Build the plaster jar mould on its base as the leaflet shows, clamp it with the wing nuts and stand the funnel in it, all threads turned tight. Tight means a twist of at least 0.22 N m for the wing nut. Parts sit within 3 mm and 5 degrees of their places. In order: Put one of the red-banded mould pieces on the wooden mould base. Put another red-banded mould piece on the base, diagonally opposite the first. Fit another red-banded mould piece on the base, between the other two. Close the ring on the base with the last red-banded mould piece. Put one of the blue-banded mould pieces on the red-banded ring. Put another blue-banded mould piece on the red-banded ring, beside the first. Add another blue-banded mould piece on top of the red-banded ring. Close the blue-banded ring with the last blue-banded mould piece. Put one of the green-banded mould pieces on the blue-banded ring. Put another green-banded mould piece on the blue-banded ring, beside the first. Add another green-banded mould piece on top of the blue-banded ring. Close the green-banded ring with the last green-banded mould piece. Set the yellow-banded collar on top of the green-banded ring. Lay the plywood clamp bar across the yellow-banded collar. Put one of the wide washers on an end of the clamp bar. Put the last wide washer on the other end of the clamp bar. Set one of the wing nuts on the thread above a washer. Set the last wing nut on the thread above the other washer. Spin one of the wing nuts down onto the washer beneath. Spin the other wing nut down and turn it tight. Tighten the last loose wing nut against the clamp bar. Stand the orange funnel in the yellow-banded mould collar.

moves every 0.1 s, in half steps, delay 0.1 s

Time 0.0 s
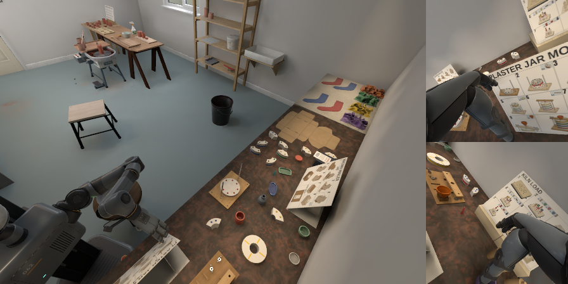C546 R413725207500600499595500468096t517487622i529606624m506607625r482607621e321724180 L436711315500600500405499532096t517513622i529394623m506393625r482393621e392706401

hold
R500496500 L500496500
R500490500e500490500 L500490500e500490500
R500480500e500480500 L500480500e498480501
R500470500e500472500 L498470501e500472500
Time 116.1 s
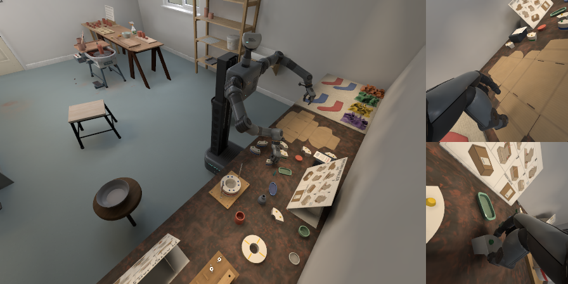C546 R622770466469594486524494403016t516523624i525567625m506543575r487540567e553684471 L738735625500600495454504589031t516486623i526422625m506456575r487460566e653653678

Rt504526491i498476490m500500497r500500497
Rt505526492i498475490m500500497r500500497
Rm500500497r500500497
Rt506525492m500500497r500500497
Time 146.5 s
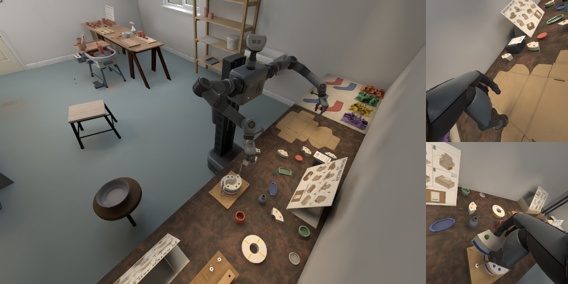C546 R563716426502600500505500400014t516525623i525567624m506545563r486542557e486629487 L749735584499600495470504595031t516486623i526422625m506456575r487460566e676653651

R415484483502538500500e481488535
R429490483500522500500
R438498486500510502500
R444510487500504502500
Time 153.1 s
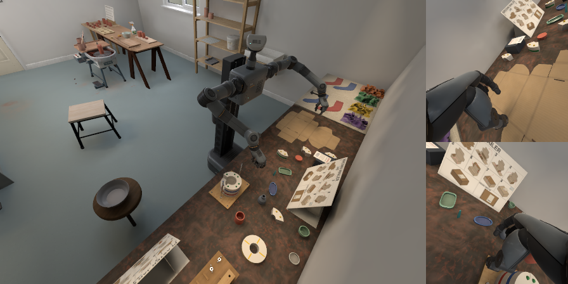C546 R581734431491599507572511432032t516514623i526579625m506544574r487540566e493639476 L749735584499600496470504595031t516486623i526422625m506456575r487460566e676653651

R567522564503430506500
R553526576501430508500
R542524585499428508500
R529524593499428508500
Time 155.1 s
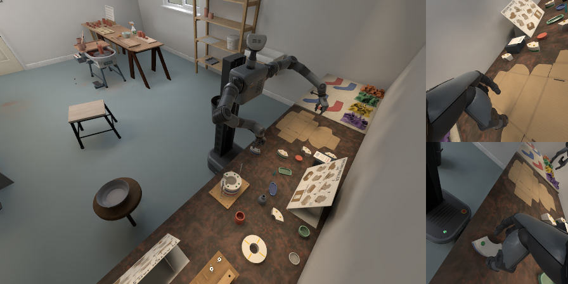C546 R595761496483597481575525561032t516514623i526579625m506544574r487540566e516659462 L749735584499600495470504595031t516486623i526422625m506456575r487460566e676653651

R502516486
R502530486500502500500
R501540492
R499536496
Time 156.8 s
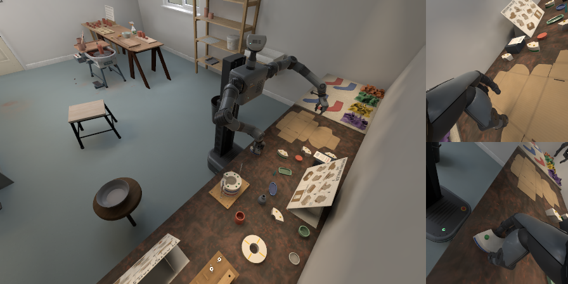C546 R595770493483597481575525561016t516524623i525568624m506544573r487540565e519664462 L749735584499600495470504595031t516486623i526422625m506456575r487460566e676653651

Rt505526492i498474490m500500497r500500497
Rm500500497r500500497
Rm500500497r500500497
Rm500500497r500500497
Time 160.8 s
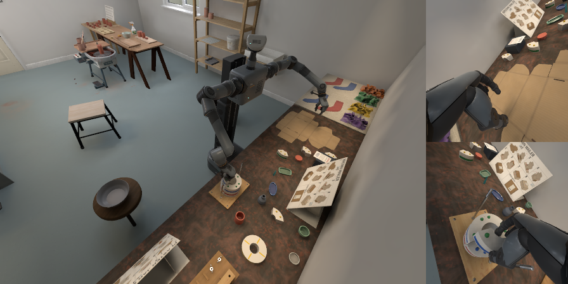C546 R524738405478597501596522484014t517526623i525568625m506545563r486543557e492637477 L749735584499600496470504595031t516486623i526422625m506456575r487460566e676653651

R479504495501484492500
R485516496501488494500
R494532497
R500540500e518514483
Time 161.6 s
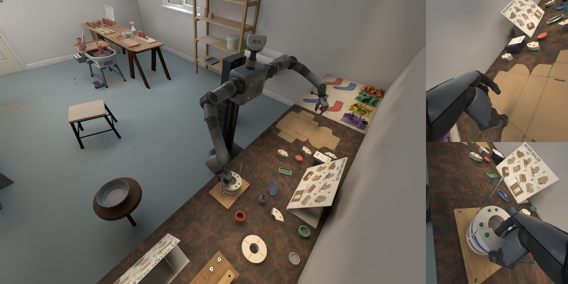C546 R521748405482598500598517493014t517526623i525568625m506545563r486543557e497643472 L749735584499600496470504595031t516486623i526422625m506456575r487460566e676653651

R502512502
R500508500
R500506500
R500504500
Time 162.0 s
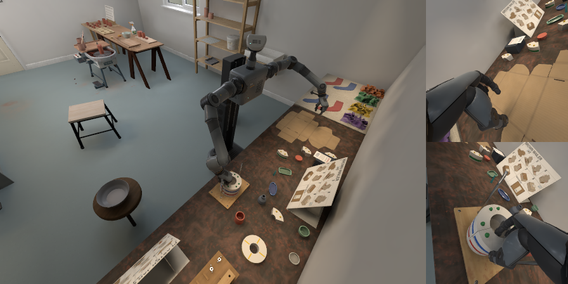C546 R522751405483598500598517493014t516526623i525568625m506545563r486543557e498644471 L749735584499600495470504595031t516486623i526422625m506456575r487460566e676653651

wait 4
Rt503512497i499485496
Rt501500500i500499500
Rt500499500i500501500
Rt500499500i500501500
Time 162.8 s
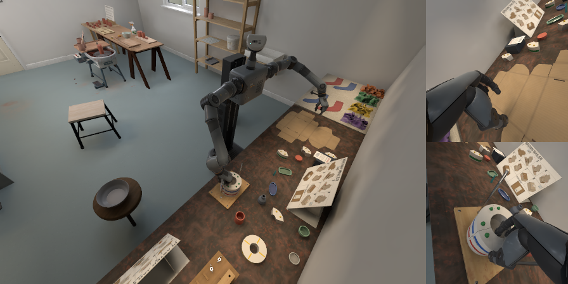C546 R522751405483598500598517493015t516525623i526569625m506545563r486543557e498644471 L749735584499600495470504595031t516486623i526422625m506456575r487460566e676653651

Rt500499500i500501500
Rt500498500i500502500
Rt500491500i501508499m500499504r500499504
Ri501509499m500500506r500499505
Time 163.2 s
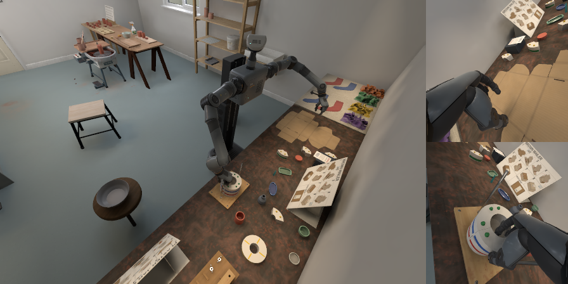C546 R522751405482598500598517493019t516523623i526572625m506545563r486543557e498644471 L749735584499600495470504595031t516486623i526422625m506456575r487460566e676653651

Ri500505500m500500506r500499505
Ri500500501m500500506r500499505
R500494500t501499501m500499505r500499504
R500480500i500499500m500499504r500499504
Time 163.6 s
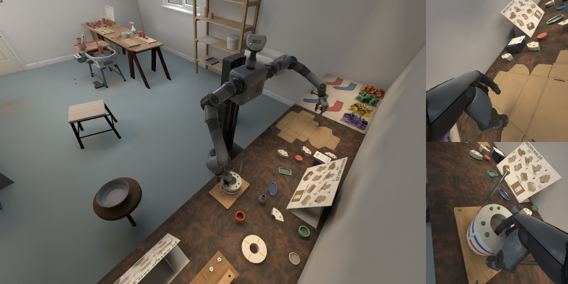C546 R522751405482598500598517493030t516515623i526579625m506545571r487541564e498644471 L749735584499600495470504595031t516486623i526422625m506456575r487460566e676653651

R500458500
R500432502m500500502
R501422504t500495500i501505500m500500501
R503426504t500492500i501507500
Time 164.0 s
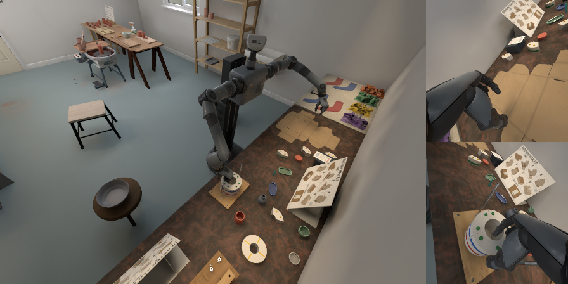C546 R522740405482598499598518493030t517515624i526578625m506544575r487540567e495640474 L749735584499600496470504595031t516486623i526422625m506456575r487460566e676653651

R521442507500498500500
R548462514500494500500
R578482522500492502500
R605496528500488502500
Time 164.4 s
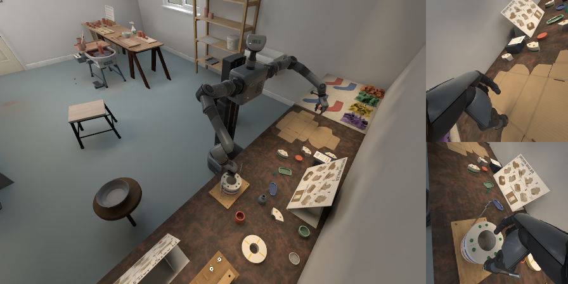C546 R529729407482598498598518496040t517507624i527585625m506544575r487540567e491635479 L749735584499600495470504595031t516486623i526422625m506456575r487460566e676653651

R622506534500486502500
R626514535500484502500
R624518538500482502500
R623520542498480502500e546514464
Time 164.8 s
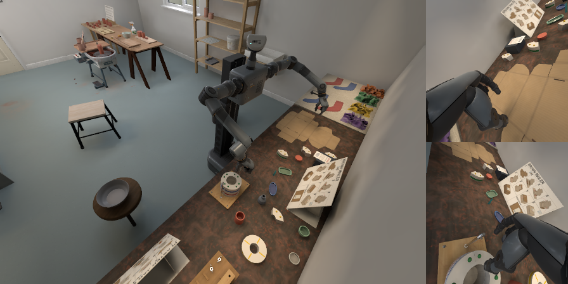C546 R556731414481598497598519507041t517507624i527585625m506544575r487540567e495636475 L749735584499600495470504595031t516486623i526422625m506456575r487460566e676653651

R621522546498480502500e552510465
R620520550498480502500
R617522557498478502500
R613520561498478502500
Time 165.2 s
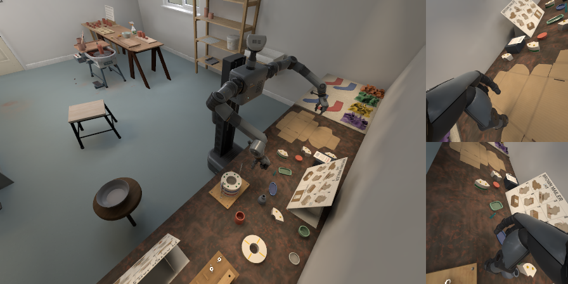C546 R583735424480598493595522522041t517507624i527585625m506544575r487540567e506640467 L749735584499600496470504595031t516486623i526422625m506456575r487460566e676653651

R610520568498478502500
R607520572498478500500e567516477
R604522579498480500500e572514480
R600522583498480502500e576520484
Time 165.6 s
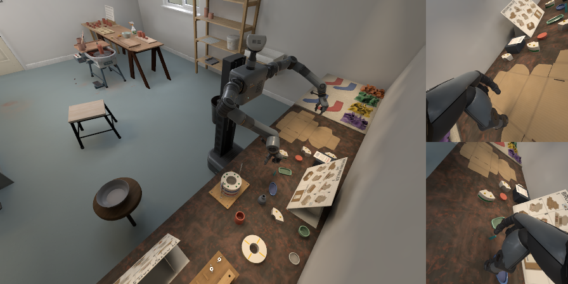C546 R607740440480597488590523537041t517507624i527585625m506544575r487540567e520645461 L749735584499600496470504595031t516486623i526422625m506456575r487460566e676653651

R597522588498480502500e577520490
R593520590498482500500e578522494
R587520593498484500500e583520499
R586524595498484500500e587522504
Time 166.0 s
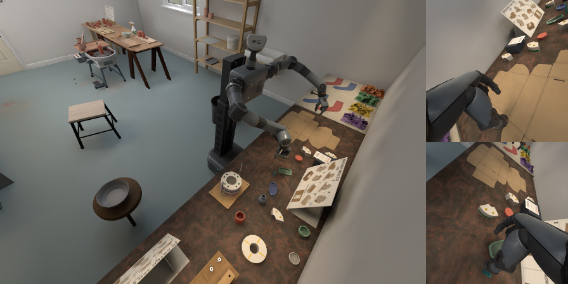C546 R629744459480597484583525549041t517507624i527585625m506544575r487540567e538649458 L750735584499600496470504595031t516486623i526422625m506456575r487460566e676653651

R581528594498486500500e586528511 Le502504500
R578528584500492500500e581528517
R564536572500496500500e571530521
R548546556e555534521
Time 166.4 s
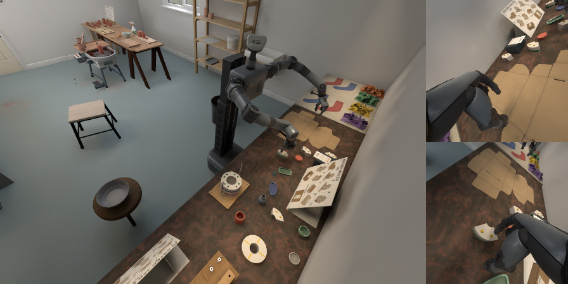C546 R646751479481596482578526556041t517507624i527585625m506544575r487540567e557655461 L750735584499600495470504595031t516486623i526422625m506456575r487460566e676653651

R531546536e537532517
R512538515500500498500e522524511
R502524502
R498512498
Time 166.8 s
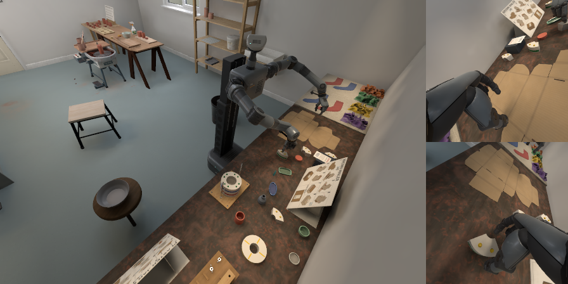C546 R652760486481596482578526556041t517507624i527585625m506544575r487540567e567661465 L750735584499600495470504595031t516486623i526422625m506456575r487460566e676653651

hold
hold
hold
R498510500500498500500
R496520501
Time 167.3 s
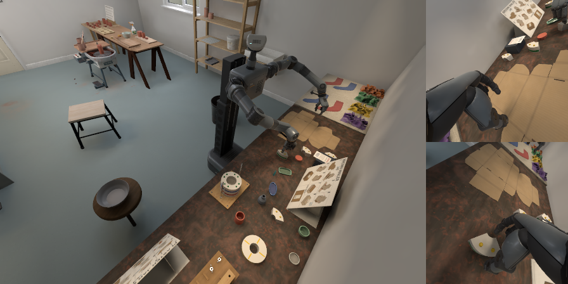C546 R652761486481597482578526556041t517507624i527585625m506544575r487540567e567662465 L749735584499600495470504595031t516486623i526422625m506456575r487460566e676653651

R496532501500498500500
R498540500
R498538500
R500526500
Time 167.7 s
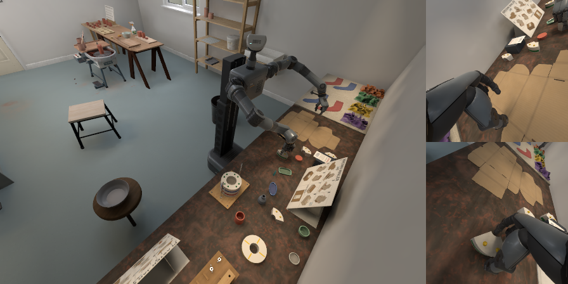C546 R651767486482597482578526558041t517507624i527585625m506544575r487540567e568666466 L749735584499600495470504595031t516486623i526422625m506456575r487460566e676653651

R500514500
hold
hold
Rt500502500i500497500
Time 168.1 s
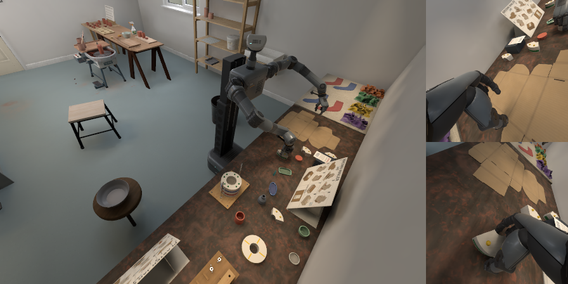C546 R651771486482597482578526558041t517507624i527585625m506544575r487540567e569669467 L749735584499600495470504595031t516486623i526422625m506456575r487460566e676653651

Rt500507500i499492500
Rt500511500i499488500
Ri499488500
Rt500508500i500495500
Rt500495500i500495500
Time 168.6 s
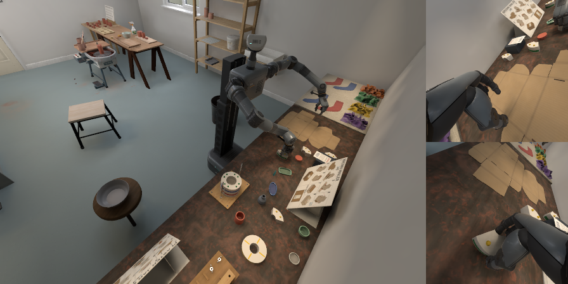C546 R651771486482597481578526558026t517516624i526573625m506544575r487540567e569669467 L749735584499600495470504595031t516486623i526422625m506456575r487460566e676653651

Rt500505499i499490498m500500499r500500499
Rt501517496i498480494m500500497r500500497
Rt502529493i498475490
Rt503527494m500500497r500500497
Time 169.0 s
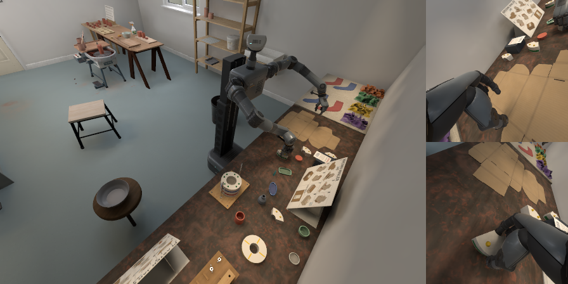C546 R651771486482597481578526558024t516516624i525569625m506544574r487541566e569669467 L749735584499600495470504595031t516486623i526422625m506456575r487460566e676653651

Rt505529493i498472490m500500497r500500497
Rm500500497r500500497
Rm500500497r500500497
R498496500t507527494i498473490m500500497r500500497
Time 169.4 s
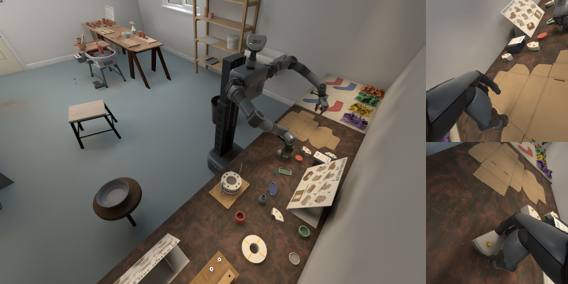C546 R651771486482597481578526558022t514518623i525568625m506544570r487541562e569669467 L749735584499600495470504595031t516486623i526422625m506456575r487460566e676653651

R498486500t506525494i498475490m500500497
R500470500t506523495i498477492m500500497r500501498
R497446494t505522496i498478493m500500497r500501498
R490428483500504500500t505521496i498479493m500501498e475454481
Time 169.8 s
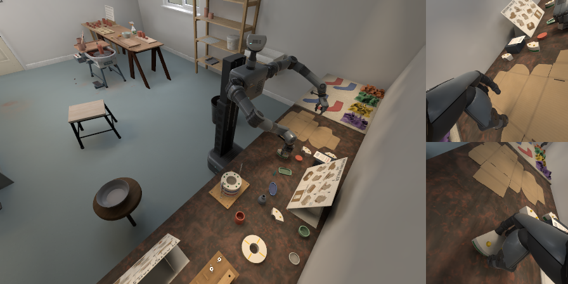C546 R651768486482597481578526558022t515517623i525568625m506544566r487541558e568667466 L749735584499600495470504595031t516486623i526422625m506456575r487460566e676653651

R476420457500508500500t504520496r500501499e461444477
R462420426502512500500t504519496i498480493m500501499e444448475
R450430402502516500500r500501499e430456477
R445444390500518500500t504520496e429466483
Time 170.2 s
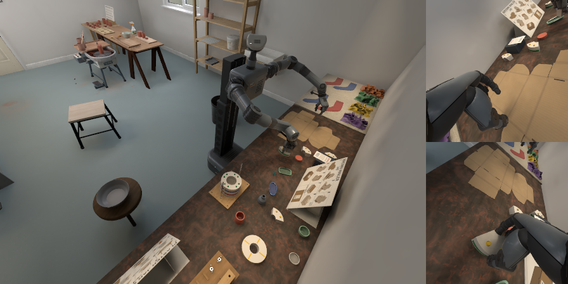C546 R647751477481597482581525553023t516517623i525569625m506545564r487542557e559656461 L750735584499600495470504595031t516486623i526422625m506456575r487460566e676653651

R442454385500518502500t504523495i498478492e438470490
R440460383502520502500t505525495i498476491e441480494
R436464386502522500500e445486495
R430466388500522500500e445484499
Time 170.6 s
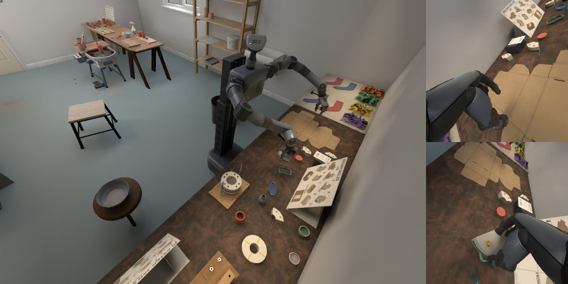C546 R635742455479597485587525543023t516517623i525568625m506545563r486543556e544650459 L749735584499600495470504595031t516486623i526422625m506456575r487460566e676653651

R421464394500522500500e448482501
R412464403500524500500e444482504
R405460412500524500500e437482509
R398462421500524500500e437478513
